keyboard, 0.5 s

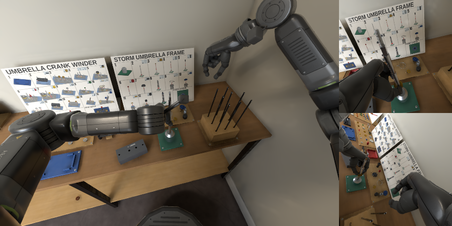R 153 276 435, 0 100 0, -85 0 52, 7, tips 15 31 125, 15 63 126, 6 43 74, -10 40 66, -22 39 60. L -3 447 358, 38 91 17, 40 0 -92, 6, tips 15 -31 124, 16 -59 125, 7 -45 63, -10 -43 56, -22 -42 51. Base. Head 1 44. Camera 593, 0 74 67, 100 0 0

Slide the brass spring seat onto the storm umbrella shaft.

L> f58 x6 index -1 -2 1
